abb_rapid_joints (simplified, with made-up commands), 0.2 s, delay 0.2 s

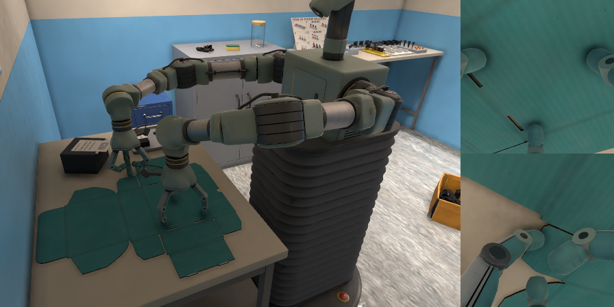R joints 87 24 -92 58 -114 97 94, 635 -171 16, 0 14 -99, 0 99 14, 10, tips 0 -1 147, 16 9 108, -16 9 109. L joints 101 16 -116 85 -100 81 -49, 541 70 17, 0 1 -100, 1 -100 -1, 103, tips 0 57 146, 51 -30 146, -53 -33 146. Torso joints 272. Base. Camera 726 756 602, -38 -78 -50, -91 42 3
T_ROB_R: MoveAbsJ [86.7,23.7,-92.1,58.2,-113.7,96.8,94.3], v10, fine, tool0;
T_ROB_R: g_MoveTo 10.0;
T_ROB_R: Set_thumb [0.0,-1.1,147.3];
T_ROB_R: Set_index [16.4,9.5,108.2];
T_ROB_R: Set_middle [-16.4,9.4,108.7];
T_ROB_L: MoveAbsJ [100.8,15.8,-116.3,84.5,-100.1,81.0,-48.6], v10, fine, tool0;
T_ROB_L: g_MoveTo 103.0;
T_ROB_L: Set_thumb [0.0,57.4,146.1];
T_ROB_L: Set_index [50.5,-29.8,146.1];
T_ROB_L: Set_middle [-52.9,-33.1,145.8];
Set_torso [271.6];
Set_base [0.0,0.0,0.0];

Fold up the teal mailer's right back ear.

T_ROB_R: MoveAbsJ [89.3,22.9,-92.4,58.4,-113.2,99.4,94.2], v80, fine, tool0;
T_ROB_R: Set_thumb [0.0,0.3,146.7];
T_ROB_R: Set_index [16.1,9.8,109.0];
T_ROB_R: Set_middle [-15.9,9.5,109.1];
T_ROB_L: MoveAbsJ [99.8,16.0,-116.4,84.6,-100.4,80.1,-48.1], v30, fine, tool0;
T_ROB_L: g_MoveTo 85.0;
T_ROB_L: Set_thumb [0.0,56.6,147.6];
T_ROB_L: Set_index [48.2,-28.1,147.2];
T_ROB_L: Set_middle [-48.4,-27.4,146.9];
